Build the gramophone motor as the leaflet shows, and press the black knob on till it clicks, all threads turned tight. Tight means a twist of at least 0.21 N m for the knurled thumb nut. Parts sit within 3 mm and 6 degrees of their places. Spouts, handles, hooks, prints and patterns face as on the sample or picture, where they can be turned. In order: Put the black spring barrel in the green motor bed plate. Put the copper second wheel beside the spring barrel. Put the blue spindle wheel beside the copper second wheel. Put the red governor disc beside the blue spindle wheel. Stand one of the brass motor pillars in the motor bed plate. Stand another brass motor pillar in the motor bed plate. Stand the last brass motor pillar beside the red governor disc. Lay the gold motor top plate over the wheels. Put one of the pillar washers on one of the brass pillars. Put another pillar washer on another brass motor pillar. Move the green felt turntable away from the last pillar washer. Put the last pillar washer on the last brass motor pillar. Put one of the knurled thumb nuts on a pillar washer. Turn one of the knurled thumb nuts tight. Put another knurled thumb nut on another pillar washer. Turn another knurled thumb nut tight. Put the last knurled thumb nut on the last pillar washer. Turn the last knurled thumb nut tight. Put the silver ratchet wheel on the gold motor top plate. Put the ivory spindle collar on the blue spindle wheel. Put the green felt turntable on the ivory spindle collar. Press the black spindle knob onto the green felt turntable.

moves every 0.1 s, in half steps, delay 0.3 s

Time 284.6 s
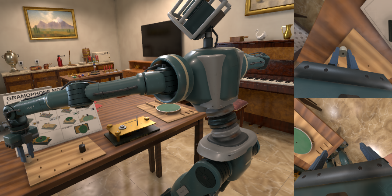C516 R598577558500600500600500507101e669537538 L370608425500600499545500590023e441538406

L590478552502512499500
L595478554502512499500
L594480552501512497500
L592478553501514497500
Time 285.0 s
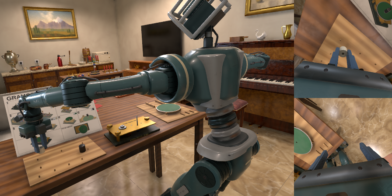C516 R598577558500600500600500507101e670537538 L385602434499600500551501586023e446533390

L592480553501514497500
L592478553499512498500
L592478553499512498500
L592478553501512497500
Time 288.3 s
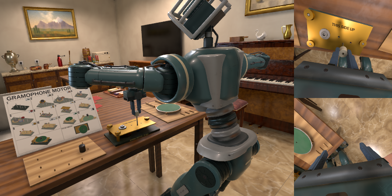C516 R598577558500600500600500507101e670537538 L482589483500600500583500556023e440525421

L500548500
L500536500
L500524500
L499512498e501500502
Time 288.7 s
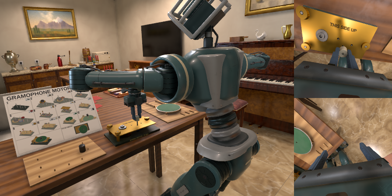C516 R598577558500600500600500507101e670537538 L482598483500600500583500556023e439530422

Le501494502
hold
hold
R487510502496512502497 L500500500500500500511
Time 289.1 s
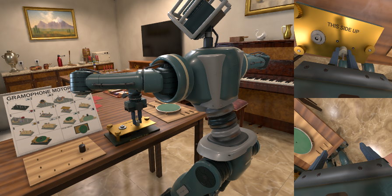C516 R598577558500600500600500507101e670537538 L482602483500600500583500556023e439531423

R470518503493526504500 L500496500
R451530508490544507500 L500484500
R436538511489556510500 L501466502
R430542512486562509500 L503442510
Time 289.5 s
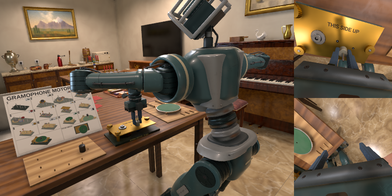C516 R597578559499600499600501502098e668536540 L482602483500600500583500556032e439530423

R427542511486564509500 L507428519500498500540
R426544512487566511497 L512440534498486496540
R427542514487566511500 L518466547496474493540
R426542516486566511500 L523490560495466489540
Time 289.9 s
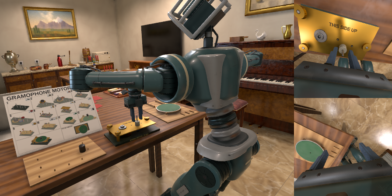C516 R584586561491599492592505462098e661532549 L482593484500600500583500556039e440526424

R426542516486564511500e458492532 L527506569495464489535e509500569
R427544515488564512500 L530514575497462488500e516500574
R430540516490562512500 L531516576497462490500
R444532512491550509500 L531516576497462490500
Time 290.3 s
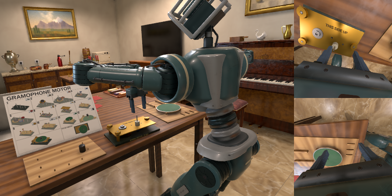C516 R568595563479597488564505424095e652531556 L487587495506600498570497571075e441524436

R458522509492536506500 L531516578497464488500
R478512506495520504500 L530516579497464488500
L530516579497462490500
L529516577497462490500
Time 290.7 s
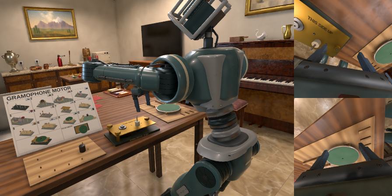C516 R555603566468594491530501405095e644531561 L493590511514599498548495588096e445526451

L529516577497464490500
L530516579497464490500e535514554
L530516579497462490500e537516553
L530516579497462490500e541518551
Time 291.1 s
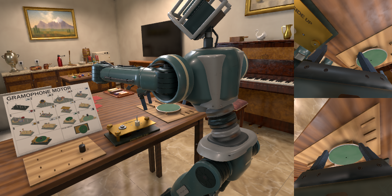C516 R553604566466594492524500403095e644532561 L499593527522598499522496597096e452531464

L529516577497462490500e542518551
Re500500500 L527518574497464490500
L525522566497466490500
L517530545499478494500
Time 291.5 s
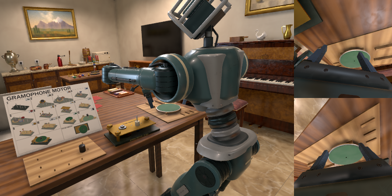C516 R553604566466594492524500403095e644532561 L506597544529596504495498600096e461534475

L508536521
L501522506
hold
hold
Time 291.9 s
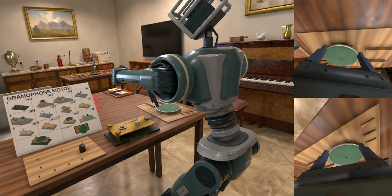C516 R553604566466594492524500403095e643531561 L510602555533594508475501597096e468539481

hold
R496512502 L503510501
R494524501 L505522502
R494532501 L506530504
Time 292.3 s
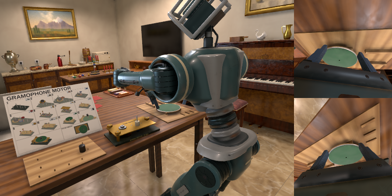C516 R553604566466594492524500403095e643531561 L510604556533594508475500597096e468539481

R494532501 L506530504
R496532500 L505530502
R497528499 L504526500
R495520498 L504518500
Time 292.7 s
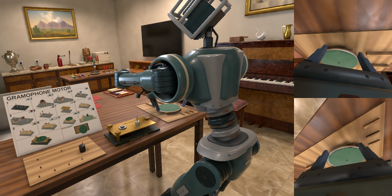C516 R552610567466594492525500403095e641533563 L512609556533594508476500597096e470543482

R493510499 L505508502
R490504498 L508502503
R492502497 L510500502
R492500497 L510500502
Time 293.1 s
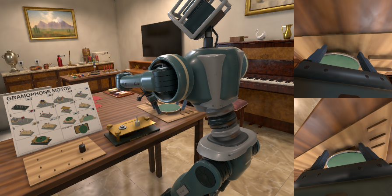C516 R551614566466594491524500403095e639534564 L513613557533594508476500597096e471545483

R493500499 L507500501
R494498501 L505500502
R494498501
hold
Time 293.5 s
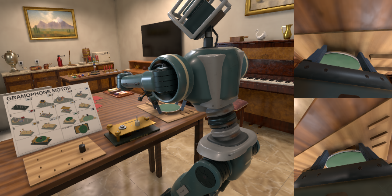C516 R549614566467594491525500403095e637534565 L514613557533594508475500597097e472545483

L506498499
R496496500
R496488500 L506490499
R495478498 L505478497
R491466491 L502464490
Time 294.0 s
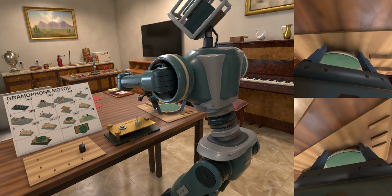C516 R549614566467594491525500403096e637534565 L514613557532594508475500597097e472545483

R484458481500500500500 L495458480
R467458460500498500500 L479460457501498497500
R453464440501496502500e460480515 L466466434e434470441
R447468428501496502500 L460470422501496497500e432472433
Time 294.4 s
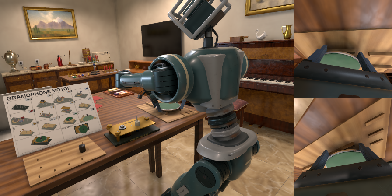C516 R548609564468594491525500403096e637533565 L513608555532594508475500597097e469542482

R447468428501496502500 L460470422e439474430
R446468426501496502500e437486517 L460468422499496498500e443476423
R444468427501496502500e436490515 L459468420e446476422
R446470426499496503500e427488511 L461470419499496498500e452484419
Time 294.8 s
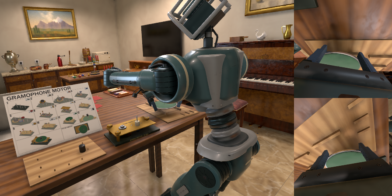C516 R539603551468594491528500404096e628528568 L504601541532594510472500596097e455536468

R444466427499496503500 L459468420e459484415
R444468427499496503500 L461470419499498498500e466482412
R444470427501496502500 L459472420501498497500e471482408
R447470428501496502500 L461472419499496498500
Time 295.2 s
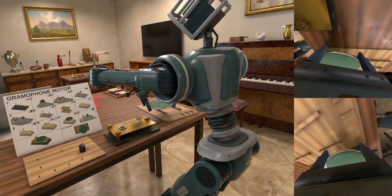C516 R529597535469594490531500405096e613525571 L494595524531594511469500595097e445532451

R444464427500496504500 L459468420499496498500
R444470427499496503500 L461472419
R444468427499496503500 L460470422499498498500
R444468427e415476472 L461470419499498498500
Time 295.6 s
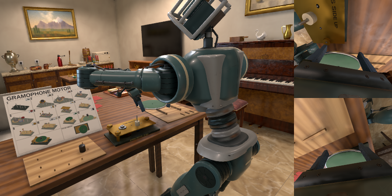C516 R519591520469594489534500406096e595522570 L484590508531594512465499594097e440529432

R444468427500496504500e416476465 L461470419501498497500
R443470428e416480461 L461472419499496498500
R443476430499496503500e422486458 L461480421
R450500438 L467504432499498498500
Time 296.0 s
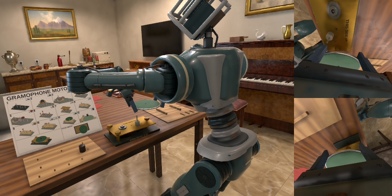C516 R509585505469594487537500407096e577518564 L475584492531594513463499593097e440528411

R457528448499498503500 L474532442
R472538469 L487542464
R484534490 L499538485
R491518500 L507522496499502498500
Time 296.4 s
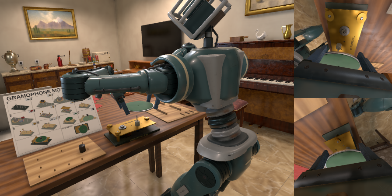C516 R500586492470594486540500408096e563517556 L466584478530594514460499591097e444530395

hold
hold
hold
R494500501502502504500 L509504500
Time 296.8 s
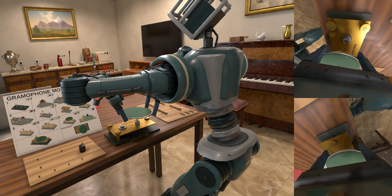C516 R499591490470594486541499409096e560520555 L465589476530594514459499591097e445532393

R494504501 L508508498
R494508501502502504500 L510510497502504499500
R494508501 L510510497
R494506501 L508510498
R494506501 L508510498
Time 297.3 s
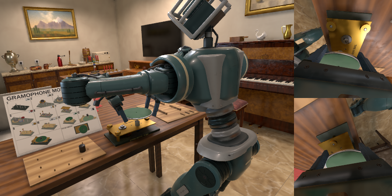C516 R499592490470594487541500409096e560521555 L465591476530594514459499591097e445532393

R492506502 L508510498
R494506501 L508510498
R492506502 L508510498
R492508502 L508510498
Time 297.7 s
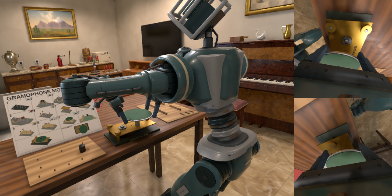C516 R499594489470594487541501409096e559522555 L465593476530594515459498591097e445533393

hold
hold
L507500501
hold
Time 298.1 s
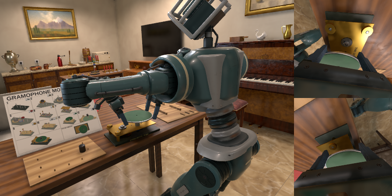C516 R499596489470594487541500409096e559523555 L465595475530594515459499591097e445533393

R493498504 L508502498501502497500
R492502506502496504500 L511506495501496497500
R489508510501488502500 L514512491501490497500
R486514513499480503500 L514518489501482497500
R486518516499478503500 L516522488501478497500
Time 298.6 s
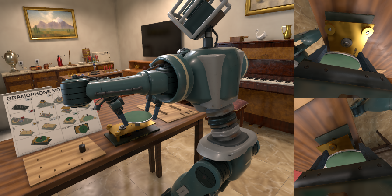C516 R499597490470594487542501409096e559523555 L465595475530594516457498590097e445533392

R487518511499484503500 L515520490501484497500
R491514504498494501500 L511516495
R492510502 L508514498
R494508501 L506510499499502498500
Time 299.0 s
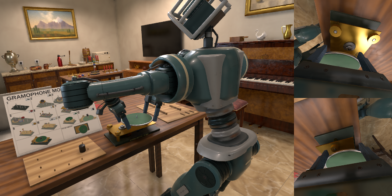C516 R498601492472594483555501417096e560527556 L467599473527594520444498583097e447534388

L507506501
R495502503501502502500
L506502499
L506500499
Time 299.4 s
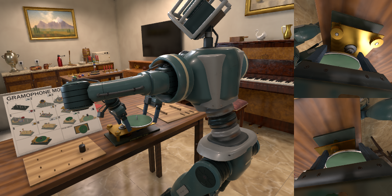C516 R497603492473594482556500417096e560528556 L467602473527594520444498583097e447535388

R496498502501502502505 L505500497499502498504
R501498506 L500500496
R509498509 L492500493
R513494509 L488494493
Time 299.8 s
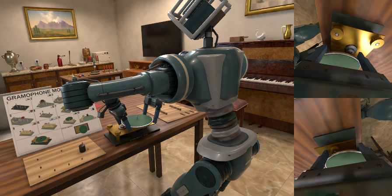C516 R497603492472594482556501417100e560528556 L467602473528594520444499583100e447535388

R512486507 L488486493502502499460
R513466509500498500500 L487470491501504502460
R519452515500496500500e529466515 L483458488499510503460
R540456536500486500500e556470528 L459470475498528510460
